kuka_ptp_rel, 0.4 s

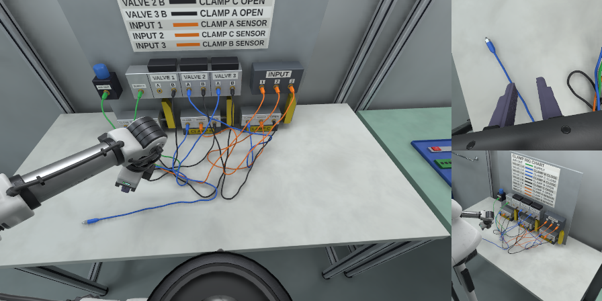R joints -89 103 93 133 -73 -96 -125, 584 247 111, 8 49 -87, 99 -16 0, 29. Torso joints 662. Base. Head -4 48. Camera 249 -5 601, 67 -5 -74, -7 -100 0

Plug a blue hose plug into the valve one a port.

PTP_REL {A1 -7.85, A2 -2.52, A3 6.13, A4 -5.04, A5 4.00, A6 2.22, A7 -2.28}
SET_torso({t1 1.4})
